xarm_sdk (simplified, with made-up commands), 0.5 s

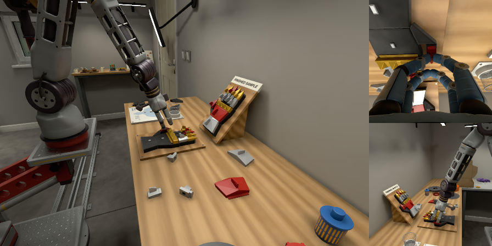R 707 -94 64, 33 0 -94, 3 100 1, 0, tips 19 -5 146, 18 11 146, -18 5 145, -18 -6 145. Base. Camera 519 -801 409, 33 84 -43, 93 -36 0
arm.set_servo_cartesian([707.2, -94.5, 63.7, 179.2, 19.1, 178.0])
arm.set_gripper_position(3)
arm.move_thumb(18.6, -5.1, 146.1)
arm.move_index(18.4, 11.3, 146.4)
arm.move_middle(-18.4, 4.6, 145.4)
arm.move_ring(-18.4, -5.8, 145.1)
base.move(0.0, 0.0, 0.0)

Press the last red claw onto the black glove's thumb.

arm.set_servo_cartesian([707.1, -94.7, 64.7, 179.2, 19.1, 177.9])
arm.set_gripper_position(46)
arm.move_thumb(18.6, -9.5, 146.5)
arm.move_index(18.4, 15.1, 147.0)
arm.move_middle(-18.4, 8.4, 146.0)
arm.move_ring(-18.4, -9.7, 145.7)
base.move(0.0, 0.2, 0.0)
